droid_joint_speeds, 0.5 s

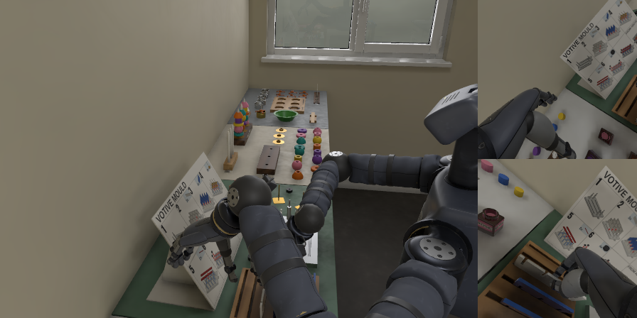R joints 83 0 -92 101 46 -83 82, 447 157 62, 0 0 -100, 93 36 0, 0, tips 15 38 125, 16 54 126, 6 44 73, -10 40 65, -21 39 59. L joints 95 85 -62 116 86 -87 30, 450 399 277, 0 0 -100, -100 0 0, 96, tips 15 12 123, 21 -106 124, 4 -106 125, -13 -107 122, -28 -104 102. Torso joints 603. Base. Camera 42 937 813, 48 -78 -41, -85 -52 -1

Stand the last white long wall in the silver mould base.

[0.07, 0.00, 0.10, 0.02, 0.09, -0.07, -0.04, 1.00, 0.000, 0.000, 0.000, 0.000, 0.000, 0.000, 0.000, 0.000, -0.007, 0.000, 0.000, -0.008, -0.001, 0.002, -0.006, 0.00, 0.00, 0.00, 0.00, 0.00, 0.00, 0.00, 0.00, 0.000, 0.000, 0.000, 0.000, 0.000, 0.000, 0.000, 0.000, 0.000, 0.000, 0.000, 0.000, 0.000, 0.000, 0.000, 0.000, 0.000, 0.000, 0.000]
